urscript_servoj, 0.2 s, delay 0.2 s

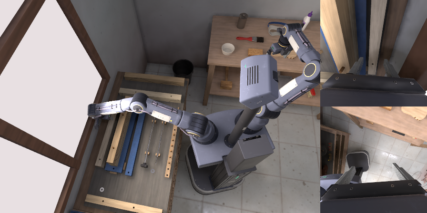R joints 9 -1 -4 98 -20 79 -10, 355 -370 400, 0 0 -100, 0 -100 0, 110. L joints 56 55 -35 39 35 75 78, 332 753 159, 19 -8 -98, 38 92 -1, 60. Torso joints 595. Base. Camera -368 391 1517, 46 -1 -89, -20 -98 -9
servoj([0.1604, -0.0222, -0.0763, 1.7126, -0.3474, 1.3784, -0.1820]) # right
rq_move(0) # right
servoj([0.9722, 0.9514, -0.6024, 0.6735, 0.6084, 1.3059, 1.3694]) # left
rq_move(115) # left
set_torso([0.595])
set_base([0.000, 0.000, 0.0000])

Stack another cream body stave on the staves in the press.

servoj([0.9773, 0.9572, -0.6092, 0.6739, 0.6006, 1.2982, 1.3671]) # left
set_base([0.000, 0.000, -0.0004])
